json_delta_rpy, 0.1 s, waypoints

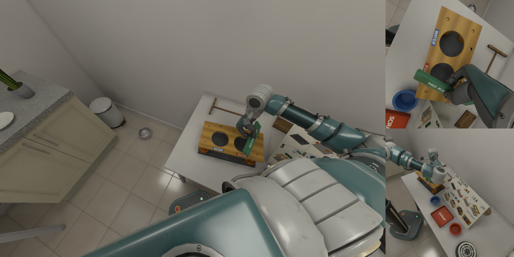R 280 -385 172, -57 -39 -72, 59 41 -69, 6, tips 15 34 125, 24 54 126, 7 55 125, -10 41 58, -21 40 52. Base. Camera 114 -30 725, 47 -17 -86, -35 -94 0

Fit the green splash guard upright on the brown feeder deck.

{"arm": {"position": {"x": 21.9, "y": 5.7, "z": 6.3}, "rotation": {"roll": 6.9, "pitch": -9.1, "yaw": -17.5}, "grip": 0.00, "thumb": {"thumb_x": 2.1, "thumb_y": 18.6, "thumb_z": -6.1}, "index": {"index_x": -2.4, "index_y": -10.8, "index_z": -4.0}, "middle": {"middle_x": -0.9, "middle_y": -7.9, "middle_z": -3.8}, "ring": {"ring_x": -0.1, "ring_y": 0.2, "ring_z": -0.2}, "little": {"little_x": 0.3, "little_y": 0.1, "little_z": -0.2}}, "base": {"forward": -0.1, "left": 0.0, "turn_left": 0.0}}
